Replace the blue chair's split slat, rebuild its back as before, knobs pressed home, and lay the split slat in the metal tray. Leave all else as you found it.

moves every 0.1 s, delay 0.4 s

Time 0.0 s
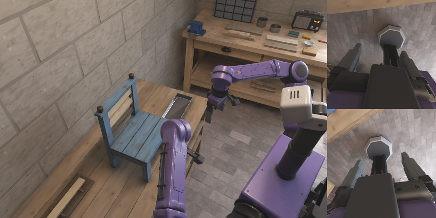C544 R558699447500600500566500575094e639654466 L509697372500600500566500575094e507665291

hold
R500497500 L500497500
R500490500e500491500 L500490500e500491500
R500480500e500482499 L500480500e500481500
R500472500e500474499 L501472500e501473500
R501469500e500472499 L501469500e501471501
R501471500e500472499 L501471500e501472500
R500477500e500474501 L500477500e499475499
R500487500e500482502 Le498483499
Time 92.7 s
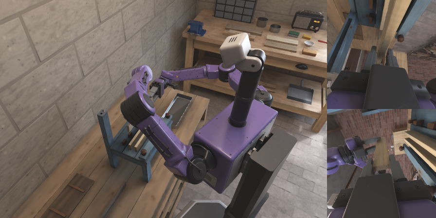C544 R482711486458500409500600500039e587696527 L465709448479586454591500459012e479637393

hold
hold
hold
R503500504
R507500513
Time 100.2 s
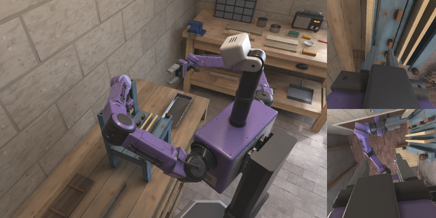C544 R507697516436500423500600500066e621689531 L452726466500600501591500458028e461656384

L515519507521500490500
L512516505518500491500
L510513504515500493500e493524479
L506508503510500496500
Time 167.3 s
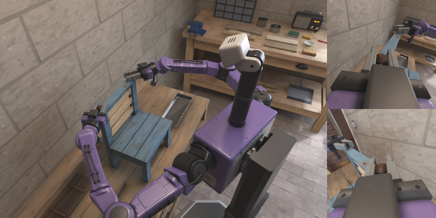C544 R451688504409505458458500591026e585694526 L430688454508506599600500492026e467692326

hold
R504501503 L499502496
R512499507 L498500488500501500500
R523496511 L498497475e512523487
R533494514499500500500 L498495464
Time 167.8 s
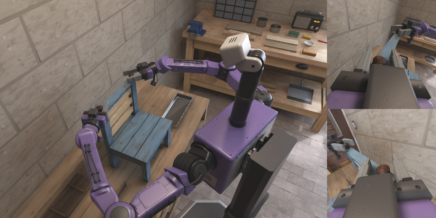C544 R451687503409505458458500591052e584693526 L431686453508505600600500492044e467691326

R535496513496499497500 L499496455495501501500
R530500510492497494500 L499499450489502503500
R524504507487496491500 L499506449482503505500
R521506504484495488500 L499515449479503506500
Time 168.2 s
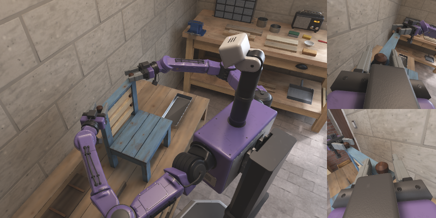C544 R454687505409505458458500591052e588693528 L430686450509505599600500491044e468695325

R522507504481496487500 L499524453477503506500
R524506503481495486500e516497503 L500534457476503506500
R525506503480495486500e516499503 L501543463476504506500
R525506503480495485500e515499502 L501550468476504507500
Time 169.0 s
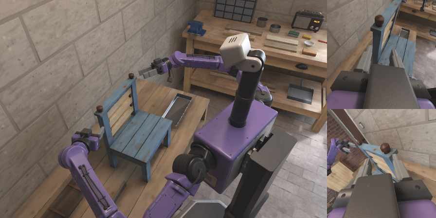C544 R472688510414510449455535583052e602691531 L430695420511540591599505485044e479706317

R525502503481495486500 L500556471476504507500
R525502503481495486500 L500556470476504507500
R525502503481495486500 L500555471476504507500e504500497
R525501503480495486500 L500555470476504506500e503501498
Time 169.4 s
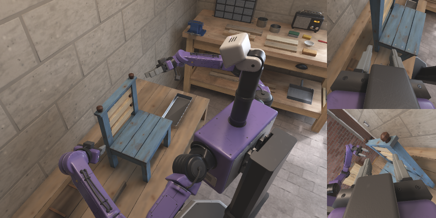C544 R481690511420512441460562567052e609690531 L430716409512566574597507478044e482707314

R525500504480495486500 L499554470476504506500
R525499504480495486500 L499554470477503506500
R525500504480495486500 L499553470477504506500
R524499504480495486500 L499553470477504507500
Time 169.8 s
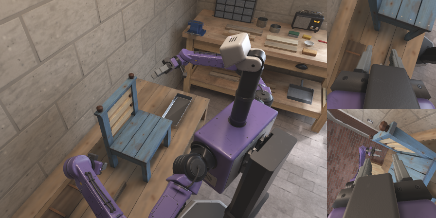C544 R488691512424511436468579552052e612690531 L430732401509582556596508472044e484707313

R524499505481495486500 L499552470476504507500
R523498505481495486500 L499553470476504507500
R521498505483495488500 L499551470477503506500
R516498504486496490500 L499549471478503506500
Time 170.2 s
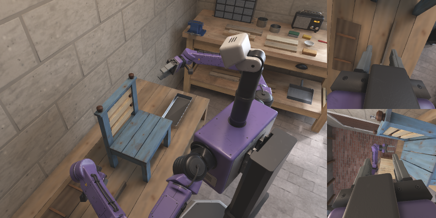C544 R498691514430507429481594527052e618690531 L429753390505596529594506466044e484706313

R511499503491497494500 L499543474481503506500
L499534479484503505500
L499522486489502503500
L500511493
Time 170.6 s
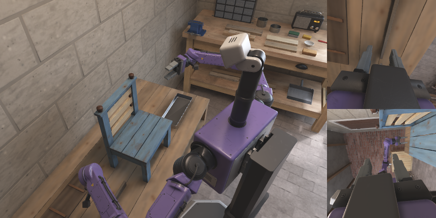C544 R505690515434502425494600508052e621690531 L429768381499600505592503461044e482704313

L500504497
hold
hold
hold
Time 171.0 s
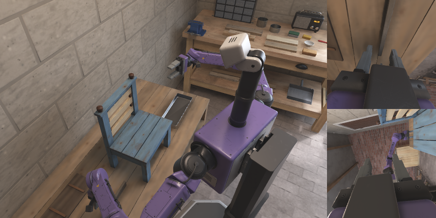C544 R507690516436500423500600500052e622690531 L429780373493599486591500458044e479701316

L500508501500500501486
L501516501
L501524501
L501527500
L500526500
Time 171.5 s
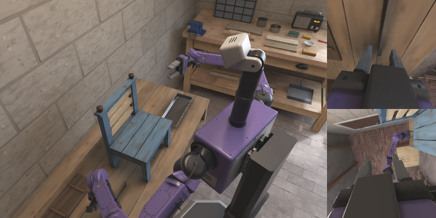C544 R507690516436500423500600500052e622690531 L429782373493598484591499458044e478701316

L500523500501500500500
L500514500
hold
hold
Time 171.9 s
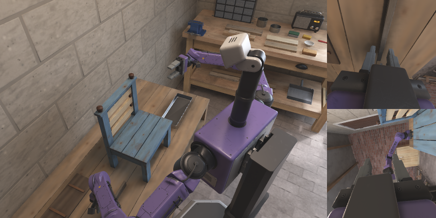C544 R507690516436500423500600500052e622690531 L429788373492598484591500458030e475699318

hold
hold
L500500500
R500500500500500499512 L500500500500500500470
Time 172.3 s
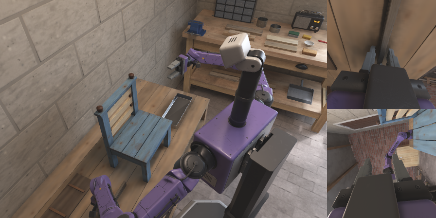C544 R507690516436500423500600500052e622690531 L429794373492598484591500458030e473698320

hold
hold
hold
L500495500
L500486500
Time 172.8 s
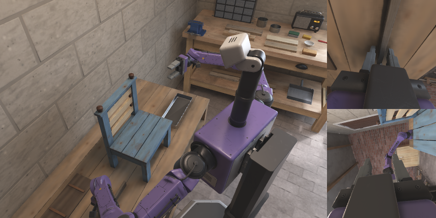C544 R507690516436500423500600500053e622690531 L429794373492599485591500458017e473698320

L501470500500498500500
L502454500500496500500
L503441499500495500500e522512484
L504433499500495500500e519509487
L504429499499494500500e514508491
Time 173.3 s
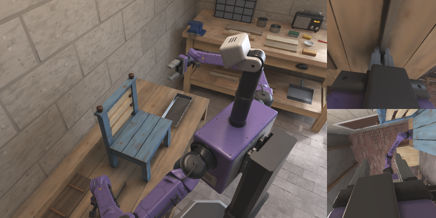C544 R507690516436500423500600500064e622690531 L429792373492598485591500458011e475699318

L504428498499494500500e507502496
L503428499499493499500
L504428499500494499500
L508430505500492499500
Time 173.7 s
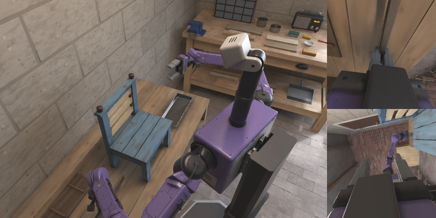C544 R507690516436500423500600500064e622689531 L430773373493599485593501462011e482703313

L514434513500490500500
L523444526499487500500
L532458540499484499500
L539472550499483499500
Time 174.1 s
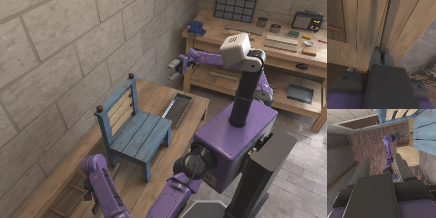C544 R507690516436500423500600500064e622690531 L431749372494599484595501469011e482701313

L543483555500482499500
R498502497500501500500 L544488557501481499500
R494507491 L545490557501481499500
R487515481500502500500 L545491558501481499500
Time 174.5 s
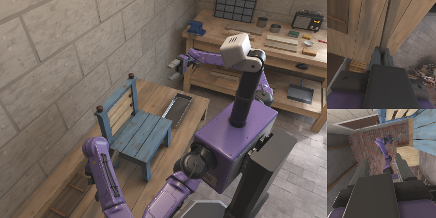C544 R507690516436500423500600500064e622690531 L437732379496598483598501481011e478696316

R479525471500503500500 L546491558500481499500
R473532463500504500500e489515501 L546491558500481500500
R469537458500505500500e485518501 L545490558501481500500
R468538455500505500500e481519501 L545490558501481500500
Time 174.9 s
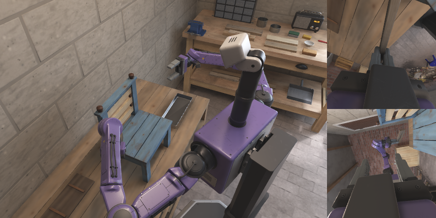C544 R507691515436500424500600500064e622690531 L451727397500598483600501503011e467690326

R467539454500505500500e477519500 L545490558501481499500
R467538454500505500500e473520499 L545491557501481499500
R468537456500504500500e471521498 L544491556501482499500
R472533461500504500500e473520497 L539493550501484500500
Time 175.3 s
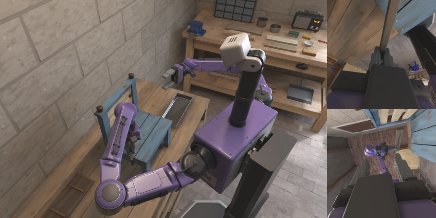C544 R499700504433500426500600500064e618694531 L465724416503598482597501524011e457682343

R478527469 L532494540501487500500
R486518479500503500500 L522495527501491499500
R492509489 L512497514501495499500
R497503495 L505499506
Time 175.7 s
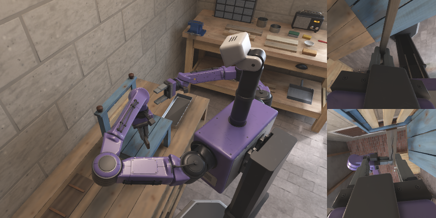C544 R488713489429500429500600500064e610700531 L479721435507598484590501544011e453674363

hold
hold
hold
R495500495
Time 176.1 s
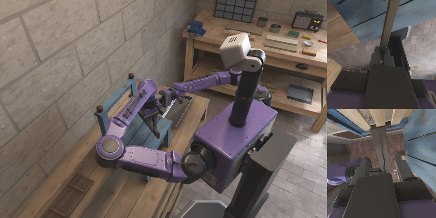C544 R482720481427500432500600500064e604705530 L488719446509598485584500554011e454670375

R488500488
R479501479
R474501474
R475501476
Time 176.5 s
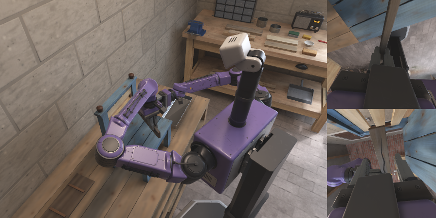C544 R482720480427500432500600500064e604705530 L488719446509598485584500554011e454670375

R480500480
R488500488
hold
hold
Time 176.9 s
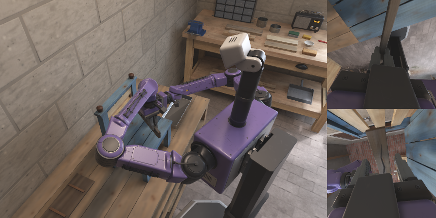C544 R475720474427500432500600500064e598706529 L488719446509598485584500554011e454670375

hold
R501500500500500500460
R500500500500500500460
R500500500500500500460
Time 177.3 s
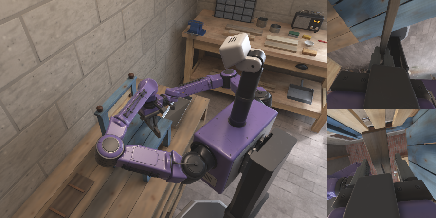C544 R471720470427500432500600500064e592707527 L488719446509598485584500554011e454670375

R500500500500500500490
R500500500500500500490
R500500500500500500490
hold
hold
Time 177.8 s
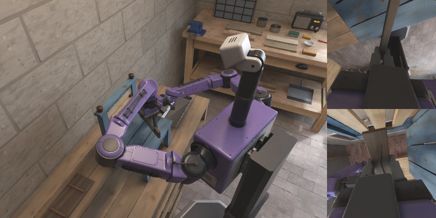C544 R471720470427500432500600500039e592707527 L488719446509598485584500554011e454670375

L500500499500500500525
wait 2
L501500500
L501495500
L501486500
L500473500e504488499
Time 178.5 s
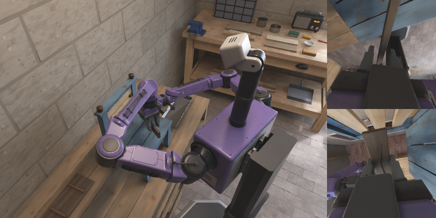C544 R471721470427500432500600500039e592707527 L488719446509598485584500555036e454670375

L500460500e507481500
R503501504500500499500 L500455500e508478500
R507504512501502496500 L500458500e509478500
R514508526501504491500 L501470500
R521514540501507486500 L501484500
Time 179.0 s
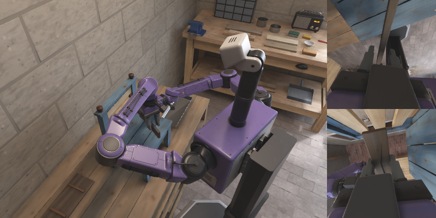C544 R471721470427500432500600500039e592707527 L488716446509598485584500554036e454668375

R527517552501509482500
R531520558501510480500
R533521561502510478500 L500500500
R534522562502510478500
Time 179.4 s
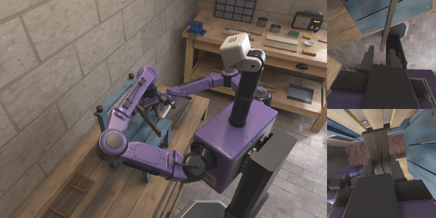C544 R473722473426503433504600501039e594705528 L488702446509598485584500554036e457661375

R534522563502511477500
R534522563502511477500
R535522563501511477500
R535522563502511477500
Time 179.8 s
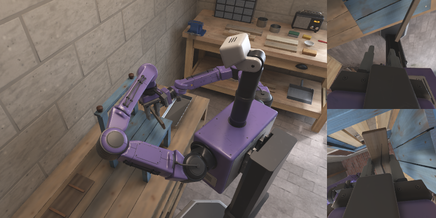C544 R482728491422520441525597500039e605693531 L488700446509598485584500555036e458660375

R536523563502511477500e508475495
R535523562502511477500e502480496
R534525559502511477500e497482496
R532527554502511477500
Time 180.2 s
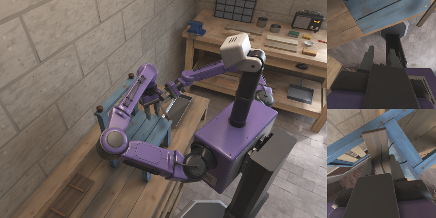C544 R493735512423541452549587497039e613681531 L488700446509598485584500554036e458660375

R528530547502511477500
R524533540502511477500
R520536533502511477500
R518538528502511477500
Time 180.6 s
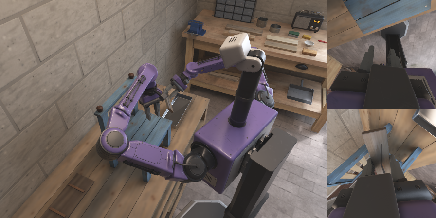C544 R506744534432563463571570490039e614672529 L488700446509598485584500554036e458660375

R517539525502511477500
R516540524502511478500
R516540523502510478500
R516539523502510478500
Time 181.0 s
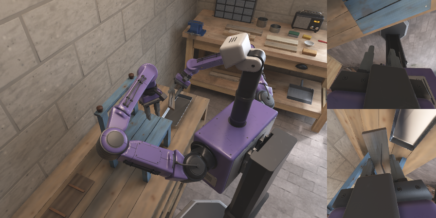C544 R513753547444578471583553483039e609669528 L488700446509598485584500554036e458660375

R517538522502511478500
R517537522502511478500
R515532519502509481500
R512525515502507485500
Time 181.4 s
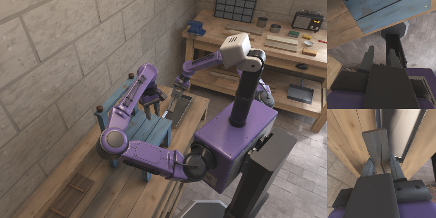C544 R520768556466592479592528472039e593671526 L488700446509598485584500554036e458660375

R507516510501505490500
R504509505501503494500
hold
hold
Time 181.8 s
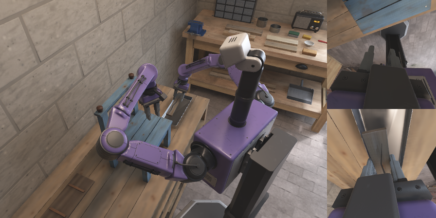C544 R525780563486598483592506461039e581679524 L488701446509598485584500554036e458660375

hold
R501506499
R502515499
R503526499499501501500
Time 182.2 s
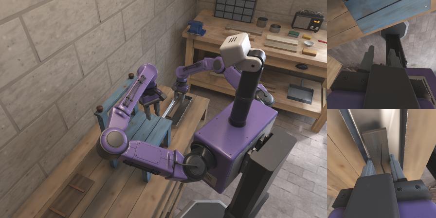C544 R526784565493599485591500458039e578682523 L488701446509598485584500554036e458660375

R502532499
R501531499
R501525500
R500518500
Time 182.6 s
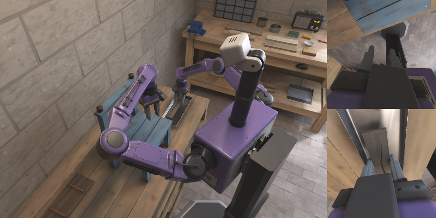C544 R527787565493599485591500458039e578685523 L488700446509598485584500554036e458660375

R500512500
hold
R500503500
hold
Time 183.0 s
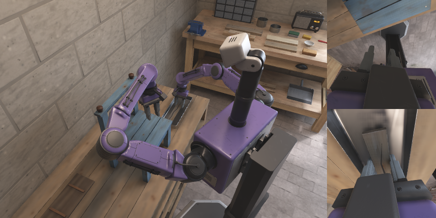C544 R527796565492598484590500457039e577691523 L488701446509598485584500554036e458660375

hold
hold
R500500500500500500517
hold
hold
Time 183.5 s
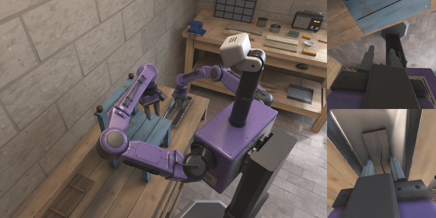C544 R527798564492598484590500457039e576694523 L488700446509598485584500554036e458660375

hold
R500496500
R500489500
R500477500
R501464500e508469504
R501453500e512461503
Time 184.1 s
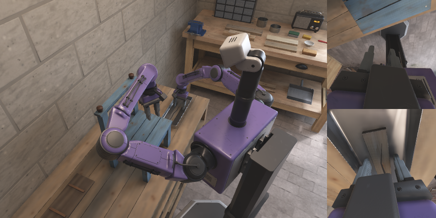C544 R527798564492598484590500457056e576694523 L488701446509598485584500554036e458660375

R501445500e514457501
R500442499e513458499
R500443499
R500451499
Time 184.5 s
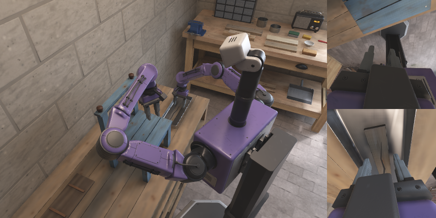C544 R527792565492598485590501457056e577689523 L488701446509598485584500554036e458660375

R500462500
R501475500
R501487500
hold
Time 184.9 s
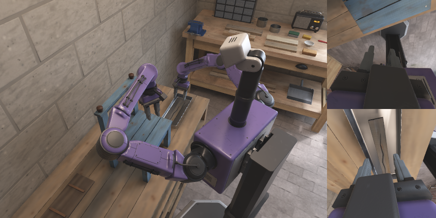C544 R527772564492599485590501457056e583672523 L488700446509598485584500554036e458660375

hold
hold
hold
hold
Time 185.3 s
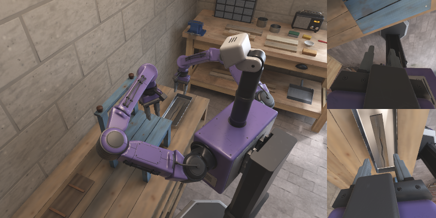C544 R527763564492598485590501457056e584668522 L488700446509598485584500554036e458660375

hold
hold
hold
hold
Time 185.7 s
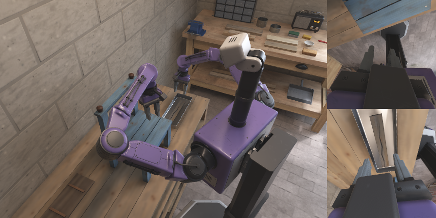C544 R527763564492598484590500457056e584668522 L488700446509598485584500554036e458660375

hold
hold
hold
hold
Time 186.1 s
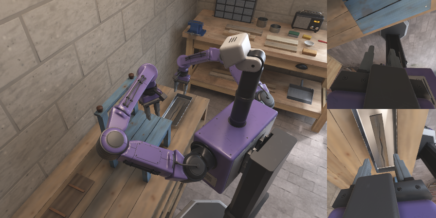C544 R527763564492598484590500457056e584668522 L488700446509598485584500554036e458660375

done
